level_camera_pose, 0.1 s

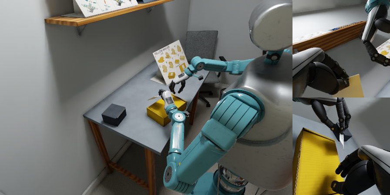R 173 596 854, -8 100 2, -99 -8 -8, 18, tips 16 32 123, 21 63 125, 4 67 125. L 69 562 772, -31 45 84, 16 89 -43, 0, tips 15 -42 123, 21 -52 126, 4 -54 125. Base. Camera 734, -3 60 80, 100 5 0
R543649464492600502401492492018t500500500i500500500m500500500 L517640443469545584516589457000t500500500i500500500m500500500 B500500500

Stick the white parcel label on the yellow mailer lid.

R542650467495600501405495469026t499495501i500504501m500501501 L529640447475545585513589456000t501489496i499510496m501504498
